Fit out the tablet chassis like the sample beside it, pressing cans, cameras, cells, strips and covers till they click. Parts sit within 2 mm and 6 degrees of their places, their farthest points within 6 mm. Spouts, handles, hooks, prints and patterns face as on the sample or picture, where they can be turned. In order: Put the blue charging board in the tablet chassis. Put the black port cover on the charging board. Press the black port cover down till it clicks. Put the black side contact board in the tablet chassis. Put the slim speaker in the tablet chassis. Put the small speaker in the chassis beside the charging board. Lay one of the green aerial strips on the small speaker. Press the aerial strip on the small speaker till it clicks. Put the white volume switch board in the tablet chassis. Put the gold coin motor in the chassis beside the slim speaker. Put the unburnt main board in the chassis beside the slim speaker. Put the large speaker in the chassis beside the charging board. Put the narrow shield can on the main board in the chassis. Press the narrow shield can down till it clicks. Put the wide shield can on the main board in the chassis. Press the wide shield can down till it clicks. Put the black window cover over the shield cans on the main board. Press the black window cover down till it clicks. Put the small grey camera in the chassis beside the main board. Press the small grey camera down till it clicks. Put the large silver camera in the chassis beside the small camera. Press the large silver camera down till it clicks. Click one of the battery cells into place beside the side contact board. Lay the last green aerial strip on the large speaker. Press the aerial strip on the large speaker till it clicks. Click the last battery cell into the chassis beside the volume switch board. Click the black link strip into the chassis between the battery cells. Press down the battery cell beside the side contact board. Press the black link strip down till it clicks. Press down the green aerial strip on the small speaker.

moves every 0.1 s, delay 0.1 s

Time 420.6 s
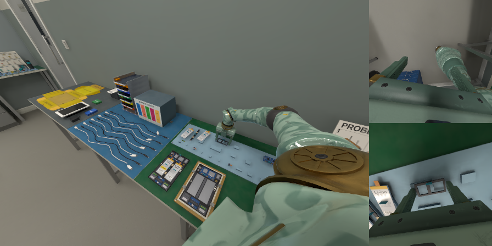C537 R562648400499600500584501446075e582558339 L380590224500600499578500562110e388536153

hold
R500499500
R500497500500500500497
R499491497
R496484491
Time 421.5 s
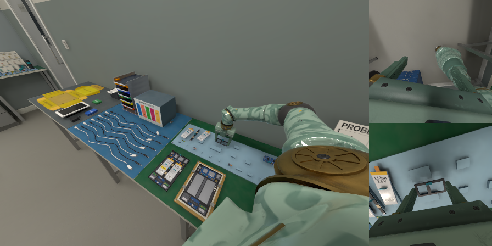C537 R558642391500600501584501446071e589552337 L380590224500600499578500562110e388536153

R475500456
R474500454499499500500
R474500454
R475500455
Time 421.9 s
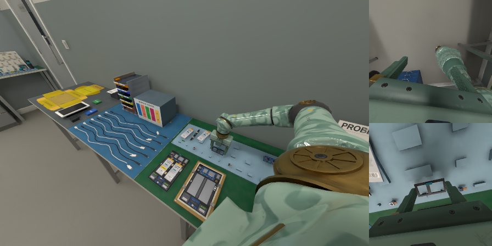C537 R547642372500600501584500446071e595549333 L380590224500600499578500562110e388536153

R475500455499499501500
R475500455
R477501458
R480502464
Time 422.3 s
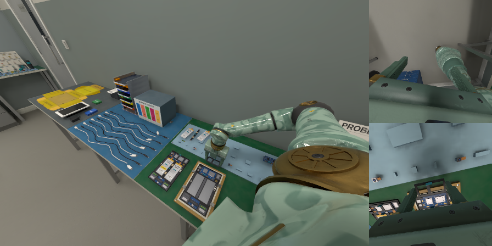C537 R537642354500600500585500447071e596549332 L380590224500600499578500562110e388536153

R485504474
R490507482
R494507490
hold
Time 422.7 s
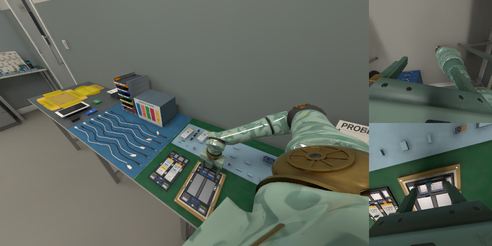C537 R532644344500600500585500447071e594552333 L380590224500600499578500562110e388536153

hold
hold
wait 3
R501504500
R501508500
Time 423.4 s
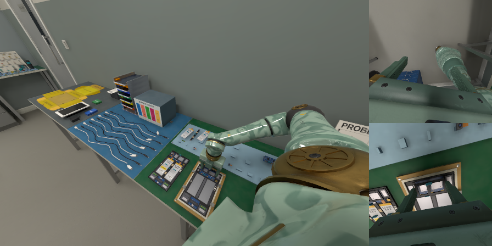C537 R531644343500600500585500447071e593553334 L380590224500600499578500562110e388536153

R501509499
R500506500500500500504
hold
R500501500
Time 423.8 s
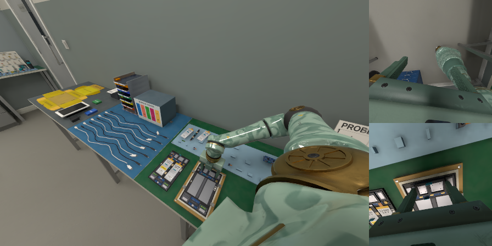C537 R532648343500600500585500447075e592554334 L380590224500600499578500562110e388536153

hold
R500500500
R500498500
R500495500
hold
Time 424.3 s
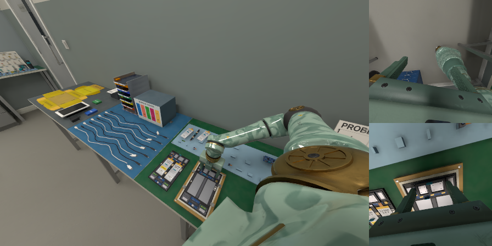C537 R532647343500600500585500447075e592554334 L380590224500600499578500562110e388536153

R501498500
hold
R500499499500500500486
R500499499
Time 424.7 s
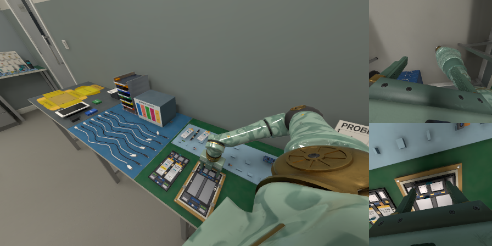C537 R532646344500600500585500447075e593554334 L380590224500600499578500562110e388536153

hold
hold
R500501500
R500504500
R500508500
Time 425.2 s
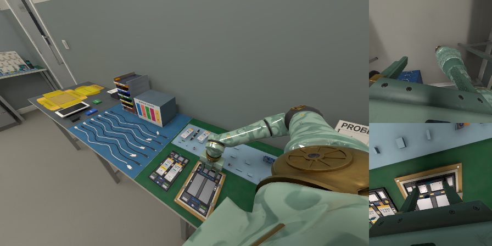C537 R532647343500600500585500447061e593554334 L380590224500600499578500562110e388536153

R500513500
R501516500
R501518500
R501514500
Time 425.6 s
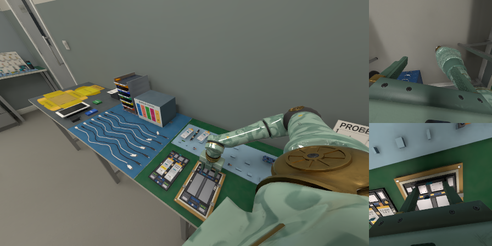C537 R532648345500600501585501447061e592555335 L380590225500600500578500562110e388537154

R501507500
R501504500
R501503500
hold
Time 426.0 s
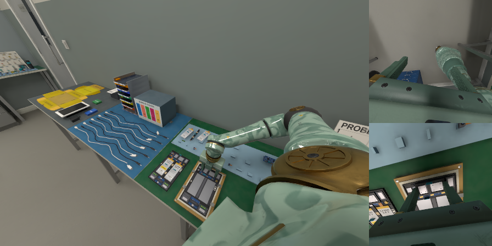C537 R532647344500600500585500447061e592554334 L380590224500600499578500562110e388536153

hold
R501498500
R501494500
R500491500
R500491500500499500500
R503491501500494500500
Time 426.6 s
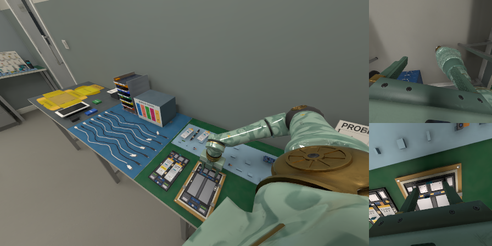C537 R532646343500600500585500447061e593553333 L380590224500600499578500562110e388536152

R508492503500488500460
R515494506500479500460
R521497508500470500460
R526499509500463500483
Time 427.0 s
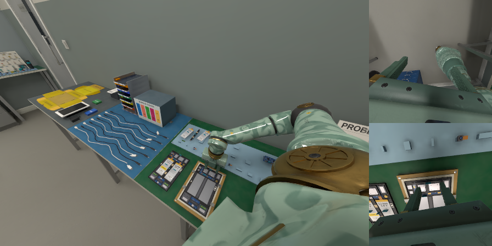C537 R535642345500600500593500463031e596550332 L380590224500600499578500562110e388536153

R529499510500459500500
R530500512500456500500
R530500511500456500500
R530500511500456500500
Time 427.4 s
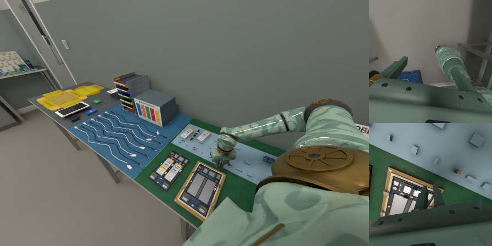C537 R546642349500600500598500519014e601545328 L380590224500600499578500562110e388536153

R529500511500457500500
R526501510500462500500
R522503508500469500500
R514505505500479500500
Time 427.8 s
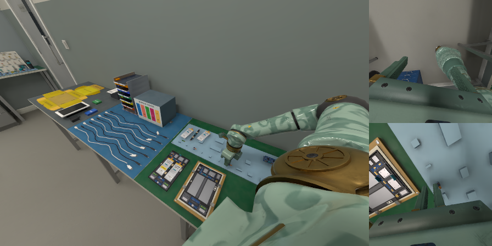C537 R557642353499600500574501567014e605541325 L380590224500600499578500562110e388536153

R508506503500487500500
R504504501500494500500
hold
hold
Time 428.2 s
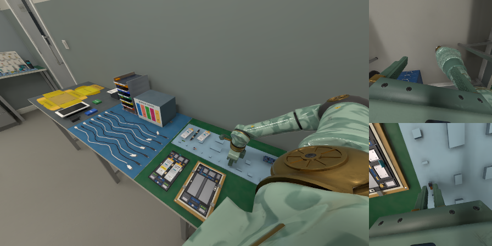C537 R562644356499600500553501585014e605540324 L380590224500600499578500562110e388536153

hold
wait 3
R500504500
R500507500
R500508500
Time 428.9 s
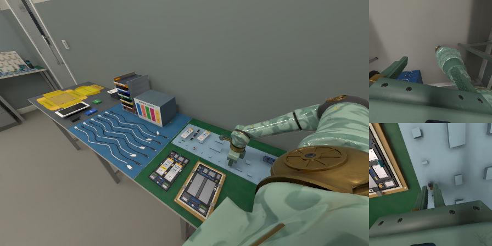C537 R562645356499600500553501585014e605541324 L380590224500600499578500562110e388536153

R500506500
hold
R500501500
R500501500
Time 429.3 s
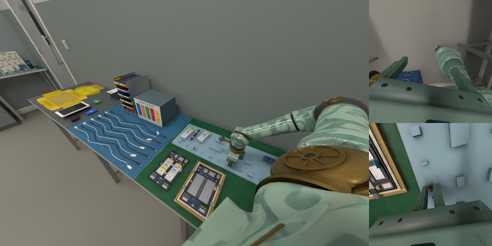C537 R562648356499600500553501585014e604542325 L380590224500600499578500562110e388536153

hold
hold
hold
R500499499500500500494
hold
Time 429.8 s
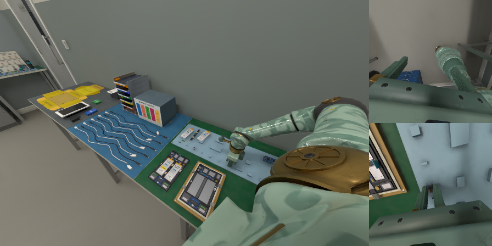C537 R562648356499600500553501585014e604542325 L380590224500600499578500562110e388536153

hold
R500500500500500500497
R500499500
R500497500
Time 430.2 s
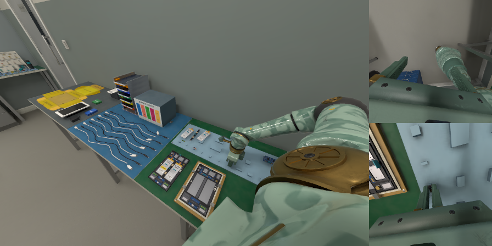C537 R562648356499600500553501585008e604542325 L380590224500600499578500562110e388536153

R497492500
R491485498
R480485496
R468490494
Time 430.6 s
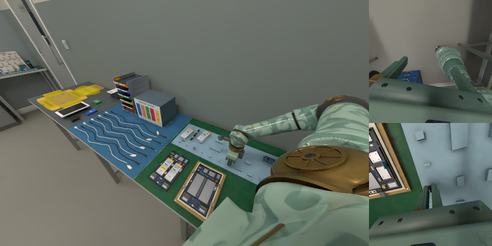C537 R560644355499600500553501585008e605541325 L380590224500600499578500562110e388536153

R457496493
R450499491
R447500491
R446500490
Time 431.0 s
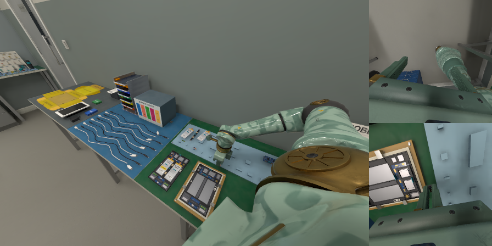C537 R542642352499600500553501585008e600546329 L380590224500600499578500562110e388536153

R450501491
R458502492
R468504494
R480507496
